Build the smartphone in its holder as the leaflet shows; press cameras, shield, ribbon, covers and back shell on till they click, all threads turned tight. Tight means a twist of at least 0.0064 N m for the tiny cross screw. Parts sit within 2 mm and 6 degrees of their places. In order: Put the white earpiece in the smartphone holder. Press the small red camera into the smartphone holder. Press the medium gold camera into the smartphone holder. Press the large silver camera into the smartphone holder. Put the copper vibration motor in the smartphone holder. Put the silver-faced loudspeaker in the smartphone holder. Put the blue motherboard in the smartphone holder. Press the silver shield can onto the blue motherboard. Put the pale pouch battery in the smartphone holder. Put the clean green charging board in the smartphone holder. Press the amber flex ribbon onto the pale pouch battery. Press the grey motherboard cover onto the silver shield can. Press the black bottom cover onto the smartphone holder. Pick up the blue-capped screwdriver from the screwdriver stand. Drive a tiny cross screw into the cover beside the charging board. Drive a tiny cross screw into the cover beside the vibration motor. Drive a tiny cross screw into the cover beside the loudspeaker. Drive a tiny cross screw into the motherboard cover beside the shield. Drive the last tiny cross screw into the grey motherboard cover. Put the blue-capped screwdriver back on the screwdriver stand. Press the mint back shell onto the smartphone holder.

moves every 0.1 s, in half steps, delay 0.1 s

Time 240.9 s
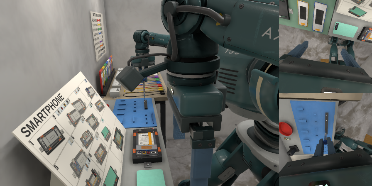C520 R502568479501600499595499532013e561528526 L517549314501600500499500600110e566515260

R485498400498442499500e415492467
R485500397500442500500
R485498397499442502500
R486498398497440501500
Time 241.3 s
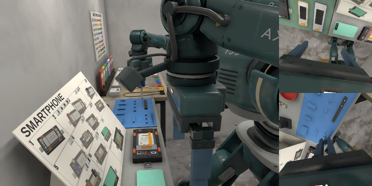C520 R499568460501600500576499565013e543526519 L517549314501600500499500600110e566515260

R485500400498442499500
R485500397500442500500
R485498397499442502500e426490425
R485498400497442501500
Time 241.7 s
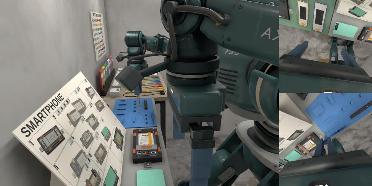C520 R495567434502600500534500594013e523526505 L517549314501600500499500600110e566515260

R486498403499442502500
R486500407499446502500
R490506436500464500500
R496510467498482499500
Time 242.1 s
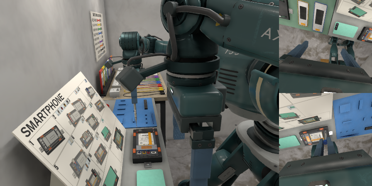C520 R493567415501600500496500600013e510524487 L517549314501600500499500600110e566515260

R500508488497492501500
R504506498
R504504500
R504502500
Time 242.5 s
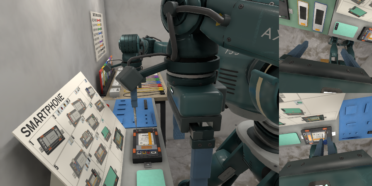C520 R493569411501600499487501599013e508525484 L517549314501600500499500600110e566515260

hold
hold
hold
R496500502
R493500503
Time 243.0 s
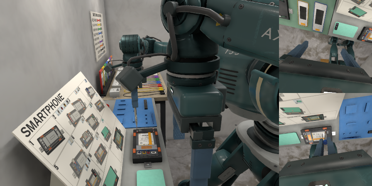C520 R493569411501600499487501599013e508526484 L517549314501600500499500600110e566515260

R496502502
R502504501
R504504500
R503502499
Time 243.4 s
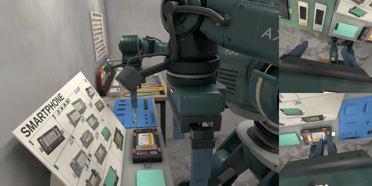C520 R492570411501600499487501599013e508526484 L517549314501600500499500600110e566515260

R501502498
R500504500
hold
hold
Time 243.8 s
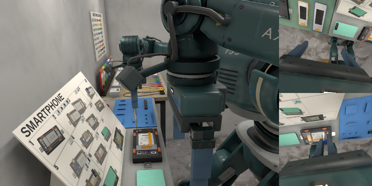C520 R493570411501600499487501599013e508526484 L517549314501600500499500600110e566515260

R498498499
R496494500
R498496499
R504500500
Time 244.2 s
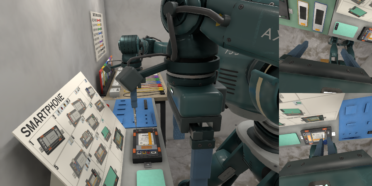C520 R492569411501600499488501599013e508526484 L517549314501600500499500600110e566515260

R504502500
R502502501
R500504500
R500504500
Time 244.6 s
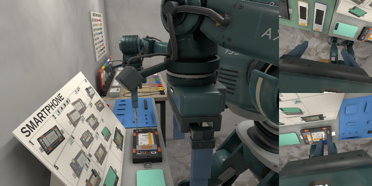C520 R493570411501600499487501599013e508526484 L517549314501600500499500600110e566515260

hold
hold
R497498501
R496494500
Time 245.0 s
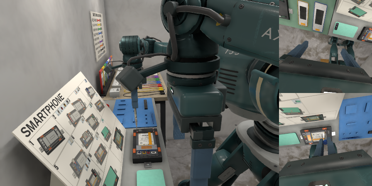C520 R493570411501600499487501599013e508526484 L517549314501600500499500600110e566515260

hold
R503500499
hold
R503504499
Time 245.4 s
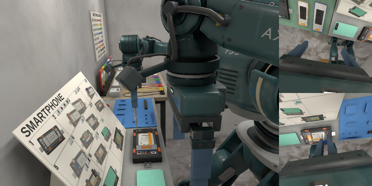C520 R493570411501600499487501599013e508526484 L517549314501600500499500600110e566515260

hold
R500504500
hold
hold
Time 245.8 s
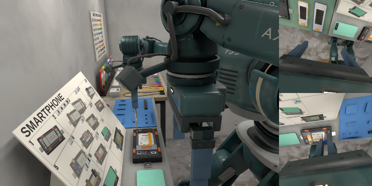C520 R493570411501600499487501599013e508526484 L517549314501600500499500600110e566515260

R497498501
R495494501
R497496501
R503500499
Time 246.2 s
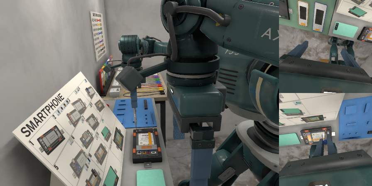C520 R492569411501600499488501599013e508526484 L517549314501600500499500600110e566515260

R504502500
R503502499
R500504500
R500504500
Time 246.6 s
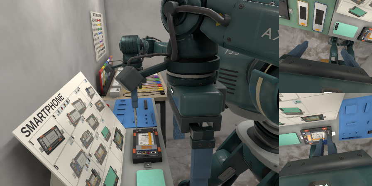C520 R493570411501600499487501599013e508526484 L517549314501600500499500600110e566515260

hold
hold
R500502500
R500504500
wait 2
R502506501
R502508501500508500500
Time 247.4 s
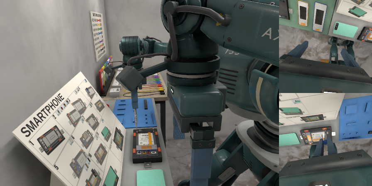C520 R493570411501600499487501599013e508526484 L517549314501600500499500600110e566515260

R503510499500548500500
R504510500501590498500
R504510500501610498500
R502510501499614497500e502492504
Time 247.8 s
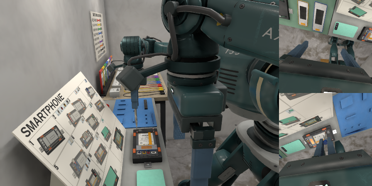C520 R493571411500600499523501597013e508526485 L517549314501600500499500600110e566515260

R502510501499614497500
R502510501501614498500
R502510501501614498500
R500510500501614498500
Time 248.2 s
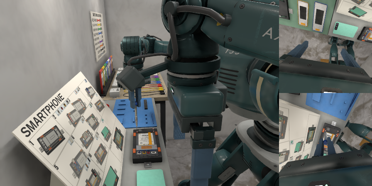C520 R493571411500600499589500546013e509524485 L517549314501600500499500600110e566515260

R500510500501616498500
R502510501501616498500
R502510501501614498500
R502510501501612498500
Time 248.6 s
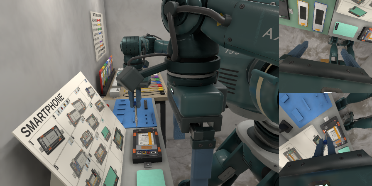C520 R493571411501600499596499472013e509523485 L517549314501600500499500600110e566515260

R502508501501614498500e502488501
R502508501501614498500
R502508501501616498500
R502508501501616498500
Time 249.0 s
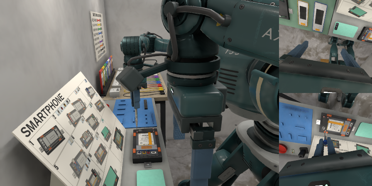C520 R494571411501600499532499405013e509521485 L517549314501600500499500600110e566515260

R502508501501614498500
R499508502501614498500
R499508502501614498500
R501508503501614498500
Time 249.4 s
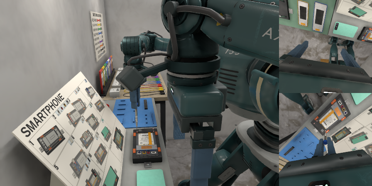C520 R493571411501600499448500415013e509520485 L517549314501600500499500600110e566515260

R502508501501614498500
R502508501501604498500
R500504500501566498500
R500498500501524498500
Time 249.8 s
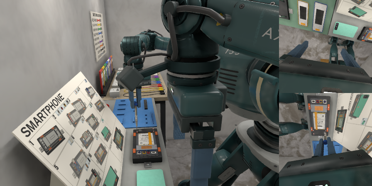C520 R493571411501600499402500481013e509518485 L517549314501600500499500600110e566515260

R500490500
R500484500
R500490500
hold
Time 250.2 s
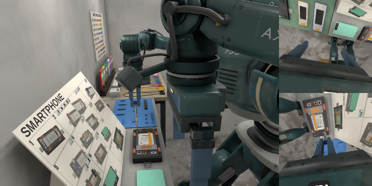C520 R493569411501600499400501492013e509517485 L517549314501600500499500600110e566515260

hold
R500500500500454500500e500496500
R500500500500408500500
R500500500499394502500
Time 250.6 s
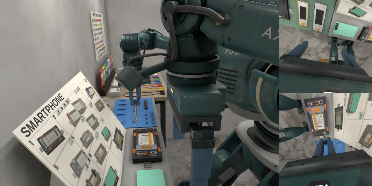C520 R493568411501600499403501477013e509517485 L517549314501600500499500600110e566515260

R498500499499392502500
R497500501500392500500
R500500500500392500500
R500500500500392500500
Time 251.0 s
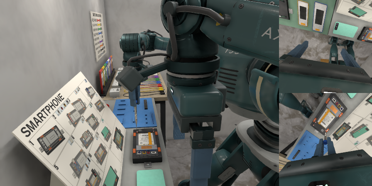C520 R493568411501600499441500419013e509519485 L517549314501600500499500600110e566514260

R500500500500392500500
R498500499499392502500
R498500499499392502500
R500500500500390500500e500500500
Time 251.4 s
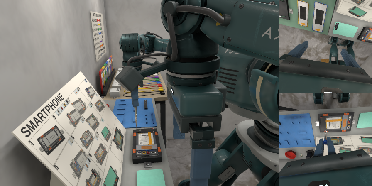C520 R493568411501600499530499404013e509522484 L517549314501600500499500600110e566514260

R500500500500392500500
R500500500500392500500
R500500500500392500500
R500500500498390499500
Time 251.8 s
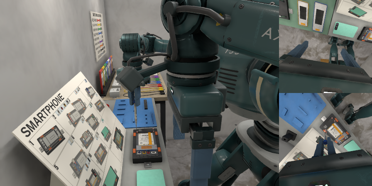C520 R493568411501600499586499448013e508523484 L517549314501600500499500600110e566515260

R498500499498390499500
R497500501500392500500
R500500500499392502500
R500500500499392502500
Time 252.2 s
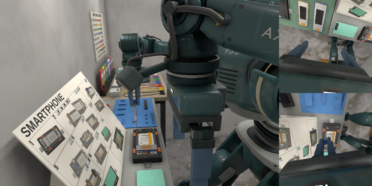C520 R493568411502600499592499539013e508525484 L517549314501600500499500600110e566515260

R500500500500392500500e500498500
R498500499500390500500
R498500499500392500500
R500500500500392500500
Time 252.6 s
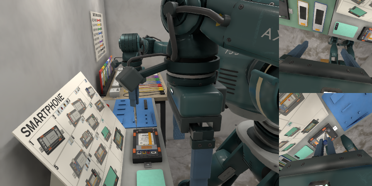C520 R493568411501600499534500594013e508525484 L517549314501600500499500600110e566515260

R500502500500392500500
R500504500499392502500
R500504500499390502500
R500506500500390500500
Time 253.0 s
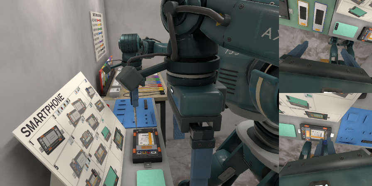C520 R493569411501600499454501589013e508528483 L517549314501600500499500600110e566515260

R500508500500400500500
R500506500500440500500
R504504500500478500500
hold
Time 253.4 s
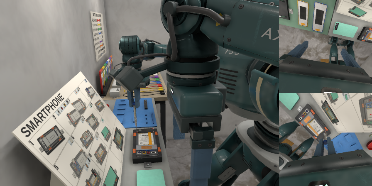C520 R493570411501600499409502542013e508529483 L517549314501600500499500600110e566515260

R503502499
R500502500
R500504500
hold
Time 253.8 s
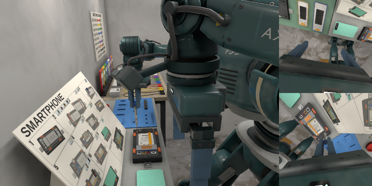C520 R493571411501600499407502538013e508530483 L517549314501600500499500600110e566515260

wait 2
R497498501
R495496501
R497496501
R503500499
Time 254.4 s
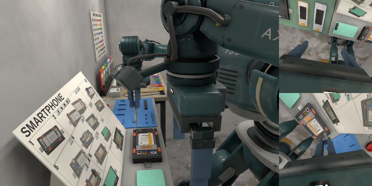C520 R493570411502600499407502538013e508530483 L517549314501600500499500600110e566515260

hold
R503502499
R502504501
R500504500
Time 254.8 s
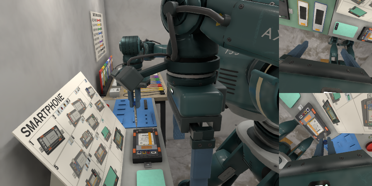C520 R493570411501600499407502538013e508530483 L517549314501600500499500600110e566515260

hold
hold
R500506500
R502508501500508500500
R501508503500548500500e502494508
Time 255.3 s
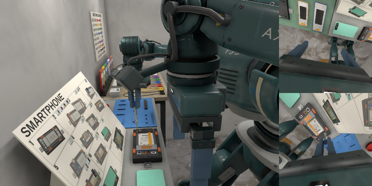C520 R493571411502600499407502538013e508530483 L517549314501600500499500600110e566515260

R502508504500594500500
R502508504501614498500
R502508501501616498500
R500508500501618498500
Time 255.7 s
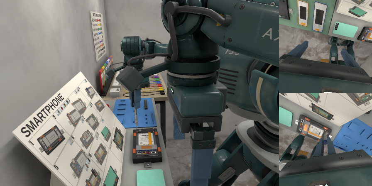C520 R493571411501600499444501583013e508528484 L517549314501600500499500600110e566515260

R500508500501618498500
R502508501501616498500
R502508501501618498500
R502508501501618498500
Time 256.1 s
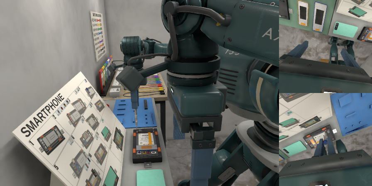C520 R493571411501600499529501596013e508528484 L517549314501600500499500600110e566515260

R502508501501620498500
R502508501501620498500
R502508501501618498500
R500508500501618498500e501494503
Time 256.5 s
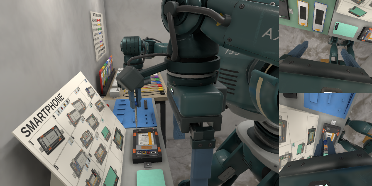C520 R493571411501600499593500537013e508527484 L517549314501600500499500600110e566515260

R499508502501618498500e501494503
R501508503501618498500e502492504
R502508501501618498500e500498500
R502508501501618498500
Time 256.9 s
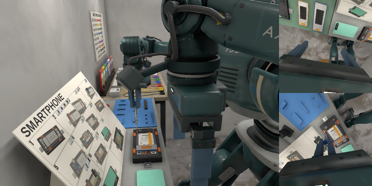C520 R493571411501600499592499461013e508525485 L517549314501600500499500600110e566515260

R500508500501618498500
R500508500501618498500
R500508500501618498500e502490501
R502508501501618498500e502490501
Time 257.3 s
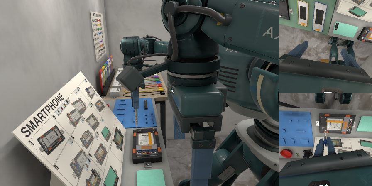C520 R493571411501600499517499401013e508525485 L517549314501600500499500600110e566514260

R502508501501618498500
R500508500501618498500
R500508500501618498500
R502508501501618498500
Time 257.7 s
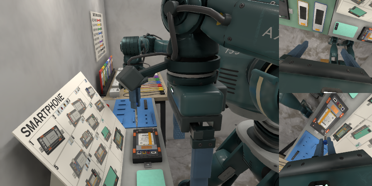C520 R493571411501600499434500425013e509523485 L517549314501600500499500600110e566515260

R502508501501610498500
R499502502501568498500
R499498502501524498500
R500490500
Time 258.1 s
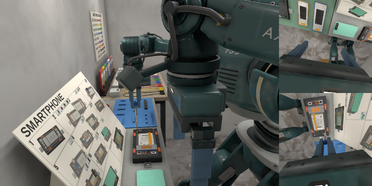C520 R493571411501600499401501489013e509522485 L517549314501600500499500600110e566515260

R500484500
R500488500
hold
hold
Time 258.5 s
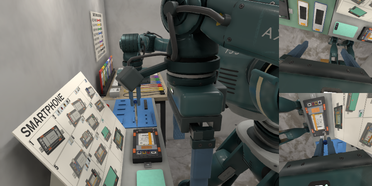C520 R493569411502600499400502491013e509521485 L517549314501600500499500600110e566515260

hold
R500500500500454500500
R498500499499408502500
R498502499499394502500
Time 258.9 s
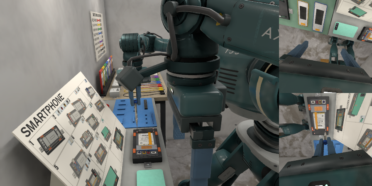C520 R493568411502600499403502477013e509521485 L517549314501600500499500600110e566515260

R500500500499392502500
R500500500500390500500e500500500
R500500500500392500500
R498500499499394502500
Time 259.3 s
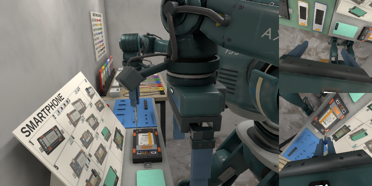C520 R493568411502600499460500408013e509522485 L517549314501600500499500600110e566515260

R499500502499390502500
R500500500500390500500
R500500500500392500500
R498500499499392502500
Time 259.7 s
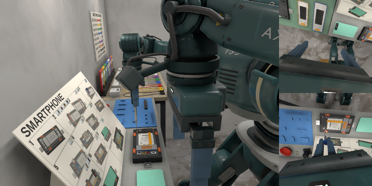C520 R493568411502600499540499409013e508524484 L517549314501600500499500600110e566515260

R498500499499390502500
R500500500500392500500
R500500500500392500500
R500500500500390500500e500498500
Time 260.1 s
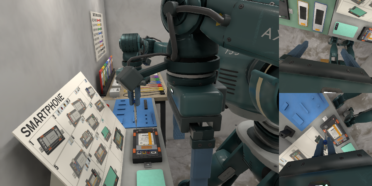C520 R493568411501600499591499458013e508526484 L517549314501600500499500600110e566515260

R500500500500392500500
R498500499500392500500
R498500499500392500500
R500500500500392500500
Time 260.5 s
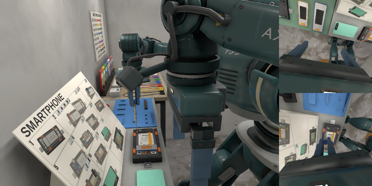C520 R493568411501600500587499549013e508527484 L517549314501600500499500600110e566515260

R500500500498392499500
R500500500498390499500e501500503
R499500502499392502500e504476505
R500502500499394502500
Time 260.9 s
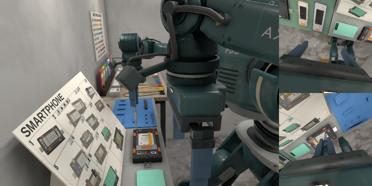C520 R493568411502600499522501597013e508528483 L517549314501600500499500600110e566514260

R500500500500392500500
R498502499500390500500
R498506499500392500500e498506499
R500508500500392500500
